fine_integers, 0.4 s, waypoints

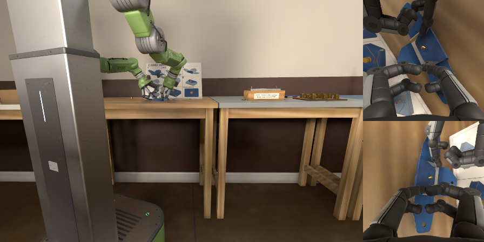R 499 -42 827, 20 54 -82, 88 27 39, 0, tips 0 0 146, 18 11 109, -18 11 109, -18 -11 108. L 525 35 824, 25 -50 -83, -82 34 -46, 0, tips 0 0 147, 18 -11 109, -18 -11 108, -18 11 108. Base. Camera -489 -603 909, 89 39 -21, 40 -92 -1
49864,-4200,82708,-15928,-23838,-8786,0,23,34,14626,1842,1138,10853,-1842,1063,10872,-1842,-1065,10824,52546,3499,82362,15334,-25310,9064,0,29,-6,14674,1842,-1101,10858,-1842,-1093,10845,-1842,1093,10847,0,0,0

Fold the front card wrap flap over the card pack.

49877,-4155,82431,-15930,-23840,-8791,0,-63,-222,14743,1842,1128,10881,-1842,1016,10917,-1842,-1145,10870,52430,3551,82097,15329,-25305,8983,214,0,753,14961,1842,-1091,10865,-1842,-1089,10829,-1842,1088,10831,-9,-2,-3
